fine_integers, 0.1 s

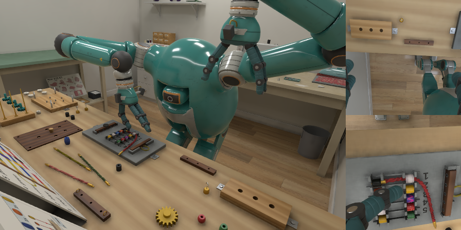R 368 -28 55, 1 13 -99, 1 99 13, 85, tips 0 -9 143, 12 82 143, -12 104 128. L 340 321 294, 0 0 -100, 0 -100 0, 126, tips 0 75 145, 12 -74 147, -12 -74 147. Base. Camera 851 517 434, -73 -54 -42, -60 80 4
36798,-2842,5480,107,31300,2054,8535,0,-941,14349,1151,8233,14287,-1152,10375,12813,33960,32146,29363,31411,16,11,12610,0,7514,14544,1152,-7404,14655,-1151,-7404,14655,0,0,0

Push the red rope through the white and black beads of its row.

36324,-2581,4282,107,31285,2186,8581,0,-964,14321,1152,8179,14274,-1151,10319,12776,33966,32155,29360,31409,17,11,12610,0,7514,14544,1152,-7404,14655,-1151,-7405,14655,8,-3,1
